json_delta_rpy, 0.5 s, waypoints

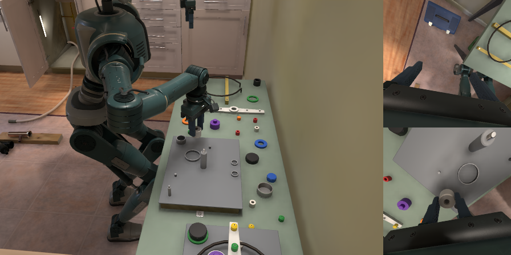R 298 -326 102, 0 0 -100, -72 -69 -1, 35. L 387 401 250, 0 0 -100, 0 -100 0, 110. Base. Camera 145 -1172 741, 13 80 -59, 99 -16 0

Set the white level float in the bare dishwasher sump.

{"right": {"position": {"x": -81.7, "y": -179.9, "z": 15.5}, "rotation": {"roll": -0.4, "pitch": 0.4, "yaw": 0.1}, "grip": 0.27}, "left": {"position": {"x": 0.0, "y": 0.1, "z": -0.1}, "rotation": {"roll": 0.1, "pitch": 0.0, "yaw": 0.0}}, "base": {"forward": -0.1, "left": 0.0, "turn_left": 0.0}}
